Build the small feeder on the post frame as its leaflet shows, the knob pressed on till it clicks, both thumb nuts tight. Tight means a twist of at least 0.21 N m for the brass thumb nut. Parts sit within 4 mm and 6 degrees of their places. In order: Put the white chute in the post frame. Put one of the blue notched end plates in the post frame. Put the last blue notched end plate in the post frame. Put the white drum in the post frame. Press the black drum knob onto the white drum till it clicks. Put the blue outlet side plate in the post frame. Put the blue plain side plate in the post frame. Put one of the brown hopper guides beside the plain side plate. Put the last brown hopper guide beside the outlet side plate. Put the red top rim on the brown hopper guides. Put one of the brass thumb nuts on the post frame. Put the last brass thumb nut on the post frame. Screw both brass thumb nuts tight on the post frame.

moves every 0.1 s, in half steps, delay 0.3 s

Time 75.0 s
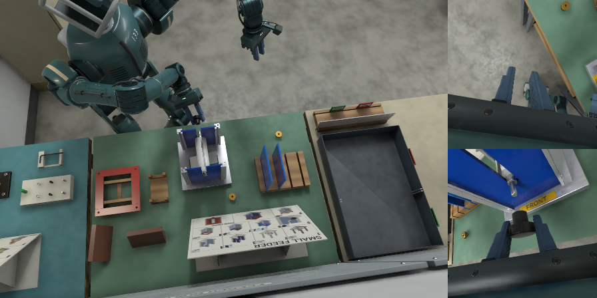C570 R475781384540563433411544487034e432700367 L534736435522597490441505419024e495691510

hold
R500500500
R503500495500498500500
R504498491
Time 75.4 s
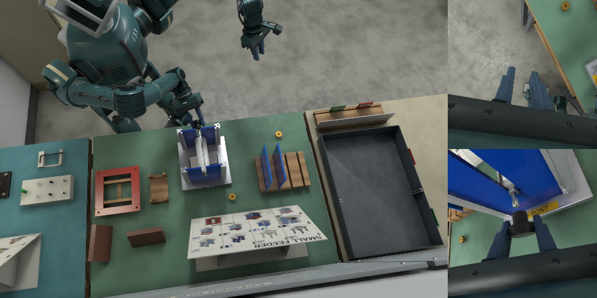C570 R476781380540562433411542486034e430700364 L534736435522597490441505419024e495691510

R506498489
R504498489
R504500489
R503500487
R501500487
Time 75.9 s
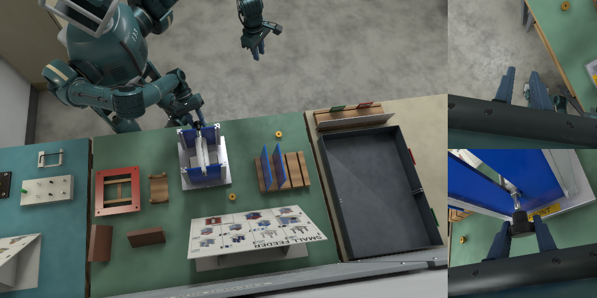C570 R477781379541562433411542485034e430700363 L534736435522597490441505419024e495691510

R501500487
R501500487
R503500487
R502500489
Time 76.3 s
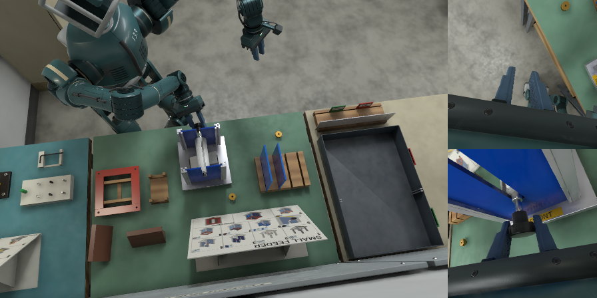C570 R477780376540562433411543486034e429700361 L534736435522597490441505419024e495691510

R502500489
R502500489
R502500489
R502500491
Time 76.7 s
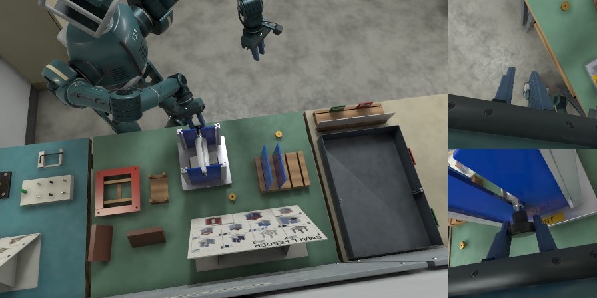C570 R478781374540562433411542486034e428699359 L534736435522597490441505419024e495691510

hold
hold
R502500498
R500500500
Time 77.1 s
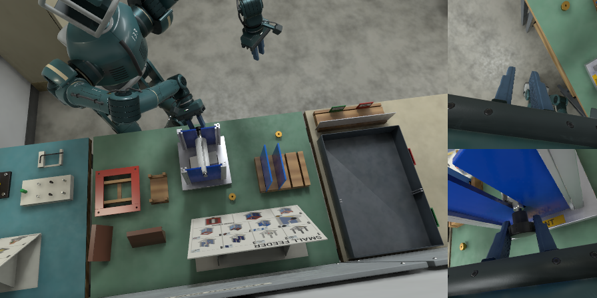C570 R478780373540563433411542486034e427699358 L533736435522597490441505419024e495691510

R500500502
R501500504
hold
R501500504
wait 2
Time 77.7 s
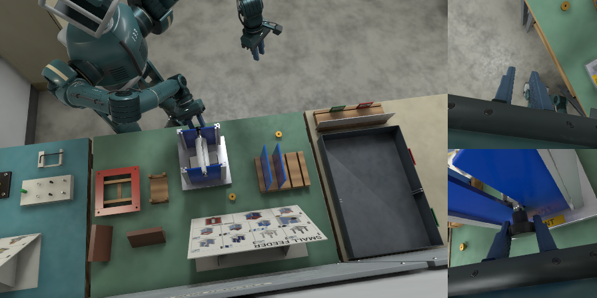C570 R478780373540563433411542486034e428699359 L534736435522597490441505419024e495691510

hold
R500500502
hold
hold
R500500502498500500518
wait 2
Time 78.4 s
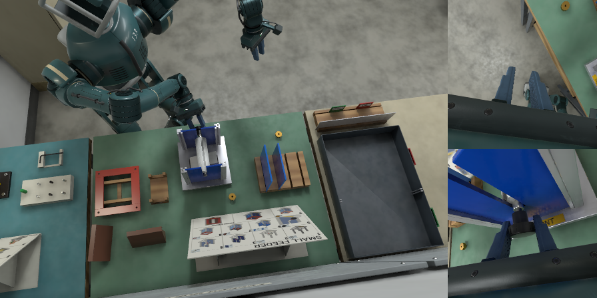C570 R478780373540563433411542486034e428699359 L534736435522597490441505419024e495691510

hold
hold
hold
hold
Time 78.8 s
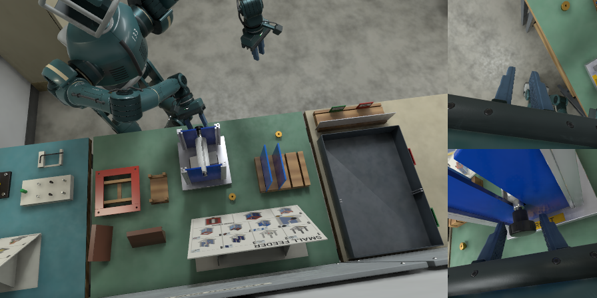C570 R478780374540562433410542486052e428699360 L534736435522597490441505419024e495691510

hold
R490488522
R479472545
R467452558503502497500
R462438553507508494500
R456422532509510494500
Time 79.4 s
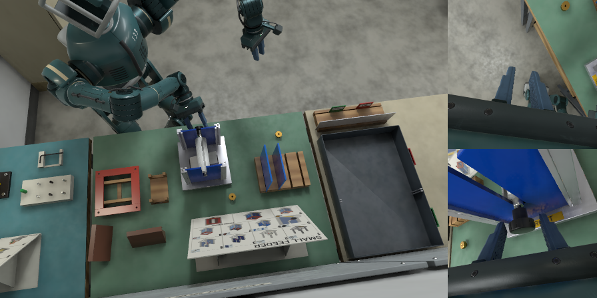C570 R477779377540562433411542486052e428699360 L534736435522597490441505419024e495691510

R450412504509512494500
R445410471510514492500
R443414443512516491500
R443424416514518491500
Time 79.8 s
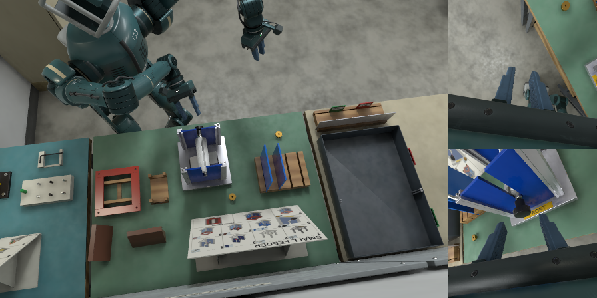C570 R468765385539564434412546492052e426692363 L534736435522597490441505419024e495691510

R444438401514518491500
R447452395516520490500e375494410
R448460390516522488500
R451466386516524488500
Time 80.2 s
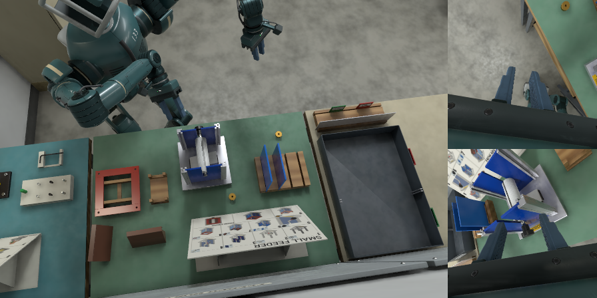C570 R456748373537568436415552507052e409682348 L534736435522597489441504419024e495691510

R453474383516526488500
R455476383518526488500
R454478381518528488500e380552464
R455482383516528488500e393550478
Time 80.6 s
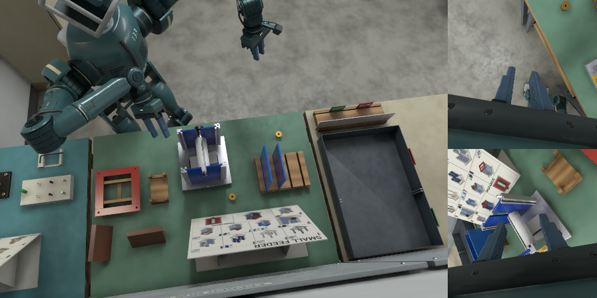C570 R446740350533573440422557526052e382684330 L533736435522597489441504419024e495691510

R457482382514526489500e407550487
R457482382514526491500
R456482379514526491500
R457484382512524491500
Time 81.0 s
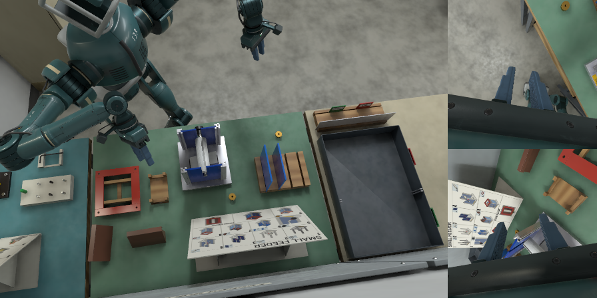C570 R436736325528578444434558548052e357695322 L533736435522597490441505419024e495691510

R454484381510522492500
R454486381509520494500
R452488381509520494500e478512505
R453494383507518494500
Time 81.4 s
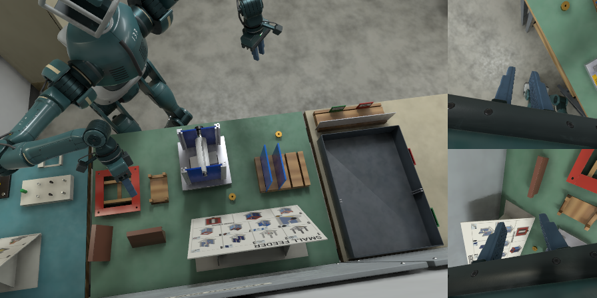C570 R427733300524582448448556564052e343705320 L534736435522597490441505419024e495691510

R452500390505516495500
R461510410505514497500
R470514435503510497500
R484510464
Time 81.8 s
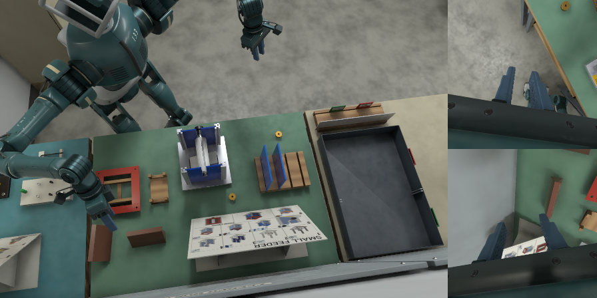C570 R416731276520584450459553574052e337709321 L534736435522597490441505419024e495691510

hold
hold
hold
hold
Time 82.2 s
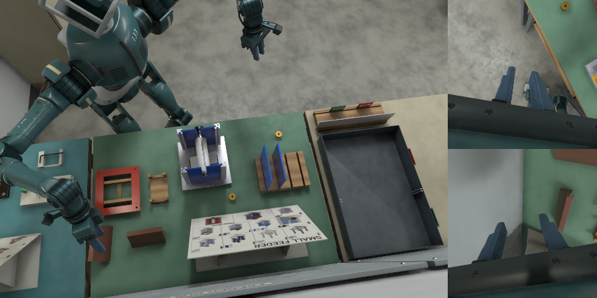C570 R411734264519586452464552578052e337712321 L534736435522597490441505419024e495691510

hold
R500500500 B501501498
B503505493
B506510486
B510516478
B514520470
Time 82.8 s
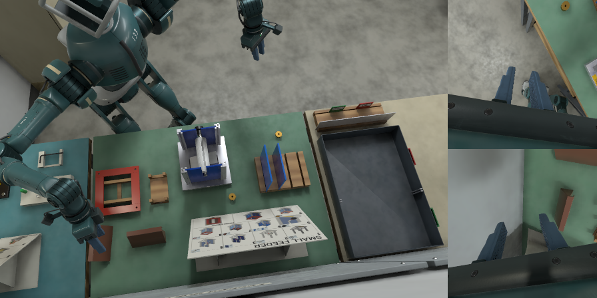C570 R411733264519585451464552578052e337712321 L534736435522597490441505419024e495691510

B517525463
B520528458
B522531454
B524534450
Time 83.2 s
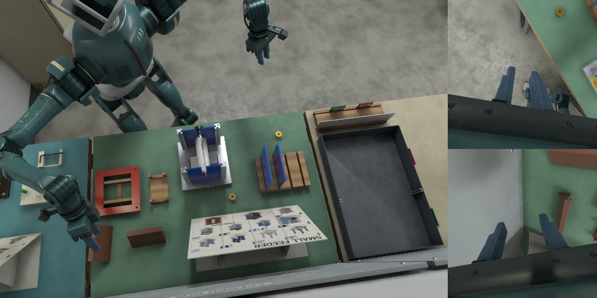C570 R406733266516585450469552579052e336712327 L539736429521597488436505423024e505691506

B525536447
B526537446
B527537445
B526536446
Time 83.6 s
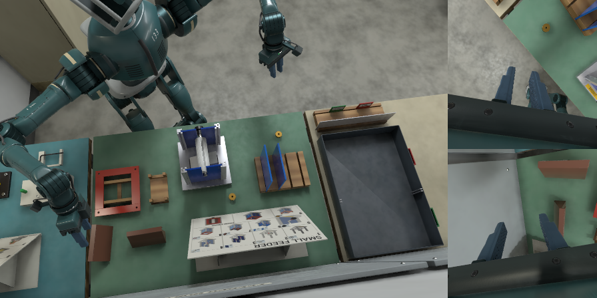C570 R397733269509585449480552583052e336712339 L551736413520597486427505432024e527691494

B525535447
B524533449
B522531454
B519527460
